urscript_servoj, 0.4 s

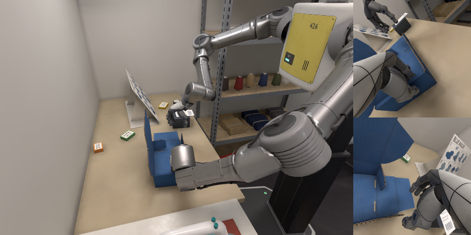R joints 63 40 -99 108 36 -87 129, 579 -153 131, -11 -3 -99, 82 -57 -8, 64, tips 12 11 134, 25 91 136, 7 91 135, -11 91 132. L joints 55 42 -96 66 -42 29 85, 593 135 53, 7 0 -100, -3 100 0, 3, tips 17 -39 134, 25 -58 136, 6 -59 135, -11 -58 131. Torso joints 914. Base. Camera 643 725 700, -6 -86 -51, -100 7 0
servoj([1.0947, 0.6930, -1.7226, 1.8833, 0.6225, -1.5213, 2.2526]) # right
rq_move(97) # right
set_thumb([0.012, 0.011, 0.134]) # right
set_index([0.025, 0.091, 0.136]) # right
set_middle([0.007, 0.091, 0.135]) # right
set_ring([-0.011, 0.091, 0.132]) # right
servoj([0.9624, 0.7356, -1.6842, 1.1572, -0.7377, 0.5124, 1.4887]) # left
rq_move(247) # left
set_thumb([0.017, -0.039, 0.134]) # left
set_index([0.025, -0.058, 0.136]) # left
set_middle([0.006, -0.059, 0.135]) # left
set_ring([-0.011, -0.058, 0.131]) # left
set_torso([0.914])
set_base([0.000, 0.000, 0.0000])

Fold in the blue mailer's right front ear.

servoj([1.0705, 0.6643, -1.6786, 1.8460, 0.7657, -1.6592, 2.4664]) # right
set_thumb([0.012, 0.010, 0.134]) # right
set_middle([0.007, 0.090, 0.135]) # right
servoj([0.9629, 0.7363, -1.6843, 1.1581, -0.7381, 0.5121, 1.4890]) # left
rq_move(255) # left
set_thumb([0.015, -0.077, 0.115]) # left
set_index([0.020, -0.035, 0.124]) # left
set_middle([0.006, -0.049, 0.130]) # left
set_ring([-0.011, -0.053, 0.129]) # left
